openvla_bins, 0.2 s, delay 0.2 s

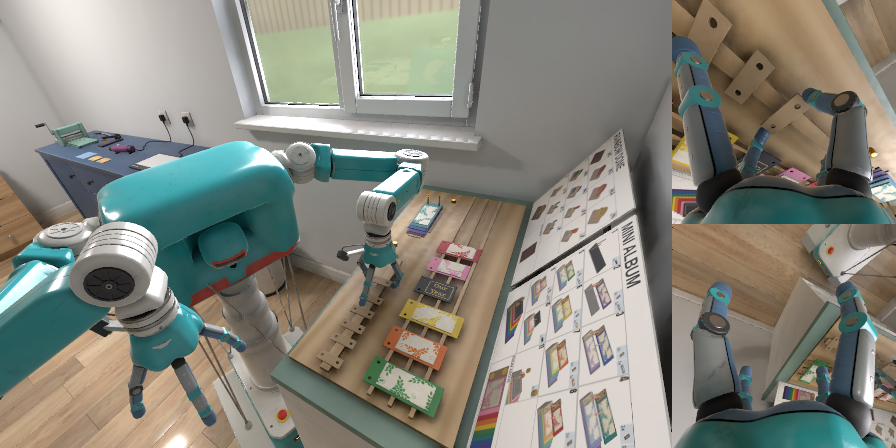R -205 217 452, 12 82 56, 79 -41 45, 126, tips 0 -73 123, 72 0 123, 0 72 123, -72 0 123. L 113 141 799, 12 82 57, -83 -23 51, 55, tips 0 35 123, 93 0 111, 0 -34 123, -89 0 114. Base. Camera 611, -13 -82 -56

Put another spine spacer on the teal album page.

128 128 128 128 128 128 255 128 128 128 128 128 128 128 128 128 128 128 128 146 105 147 128 128 128 81 128 128 128 128 128 128 128 128 128 128 128 128 128 128 128
